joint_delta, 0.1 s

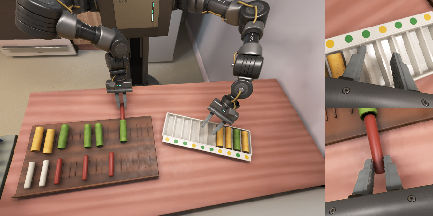R joints 114 11 -120 124 -68 -22 24, 519 -131 35, 50 -4 -87, -7 -100 0, 17. L joints 107 31 -118 70 -39 24 -89, 730 217 100, 36 -45 -82, -79 -61 0, 41. Torso joints 654. Base. Camera 932 -93 725, -46 19 -87, 21 97 10

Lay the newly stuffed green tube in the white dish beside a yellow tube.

R487516506454510507441497 L501469487467509572434500 B500500500
